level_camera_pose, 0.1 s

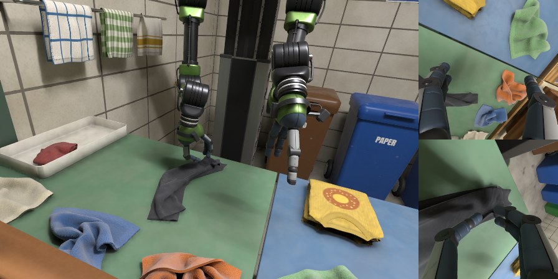R 8 418 741, 39 88 25, 74 -47 48, 20, tips 0 -19 145, 12 18 146, -12 18 147. L 186 261 462, 0 99 -14, -2 -14 -99, 126, tips 0 75 145, 12 -74 147, -12 -74 147. Base. Camera 1273, 4 43 90, 100 -8 0
R502604435539588525574453548020t500500500i500500500m500500500 L546565365500599486498486401126t500500500i500500500m500500500 B500500500

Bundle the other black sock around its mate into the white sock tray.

R506603438524596516581472552021t500499500i500501500m500501500
